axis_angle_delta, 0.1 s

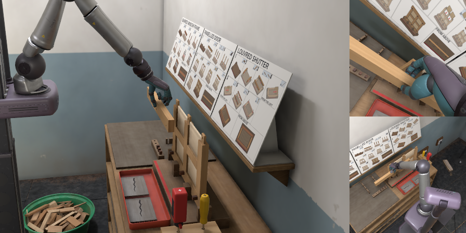R 567 -96 1087, -2 0 -100, 100 -4 -2, 19, tips 15 32 125, 22 66 125, 3 66 124, -10 40 66, -21 39 60. Camera 156 -1708 1653, 27 90 -35, 96 -28 3

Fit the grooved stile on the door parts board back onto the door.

position: 1.0 -6.3 3.8; rotation: -0.78 -0.62 -0.08 0.1; gripper: 0.4; thumb: 0.0 1.7 -0.5; index: -0.1 -0.8 -0.2; middle: 0.1 -0.7 -0.2; ring: 0.0 0.0 0.0; little: 0.0 0.0 0.0
